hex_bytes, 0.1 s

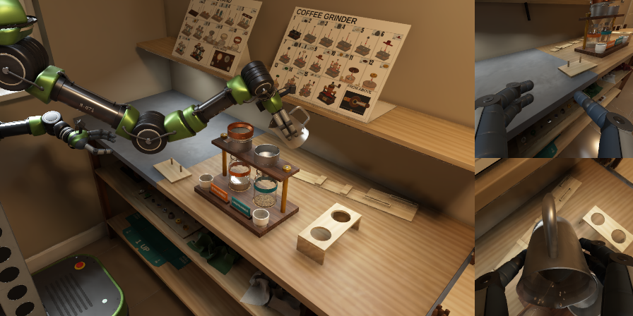R 166 534 1062, 52 85 3, 10 -2 -99, 70, tips 0 -43 145, 12 45 147, -12 43 147. L -501 717 1277, 95 28 16, 11 17 -98, 62, tips 0 40 146, 12 -39 146, -12 -39 146. Base. Camera 1623, 0 52 85, 100 0 0

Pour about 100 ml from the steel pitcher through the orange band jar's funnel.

7DC879845800800800906800800800800800800800800800800800800800800800811800800800800800800800800800800800800
